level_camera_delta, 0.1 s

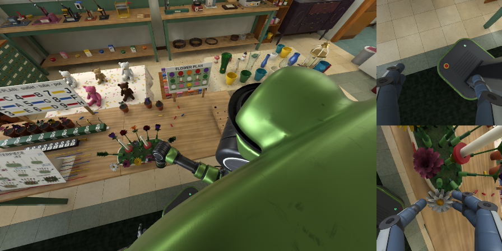R -185 825 272, -24 85 47, -1 -49 87, 48, tips 0 -33 145, 12 32 147, -12 33 147. L -257 1104 -149, 5 89 45, 98 3 -17, 126, tips 0 75 145, 12 -74 147, -12 -74 147. Base. Head -42 57. Camera 1811, 0 85 53, 100 0 0

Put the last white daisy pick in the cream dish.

R500501500500500500486t500501500i500499500m500499500 L500500500 B500500500
